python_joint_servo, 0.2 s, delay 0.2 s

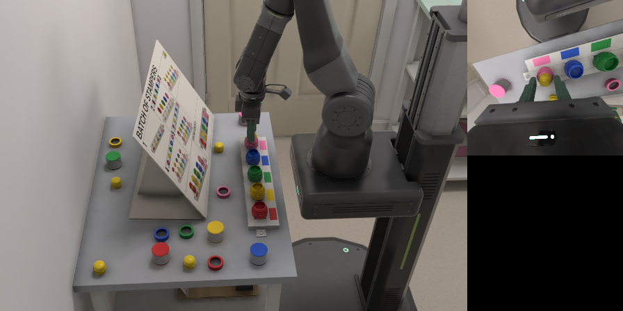R joints 17 31 130 0 19 -7, 278 -134 63, 0 0 -100, 17 99 0, 36. Torso joints 469. Base. Camera 385 1047 1013, -4 -75 -66, -100 5 0
arm.servo_j([0.290, 0.539, 2.275, -0.006, 0.329, -0.117])
arm.gripper.move(0.036)
torso.move(0.469)
base.move(0.000, 0.000, 0.000)

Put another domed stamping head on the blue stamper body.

arm.servo_j([0.256, 0.486, 2.194, -0.004, 0.463, -0.144])
arm.gripper.move(0.047)
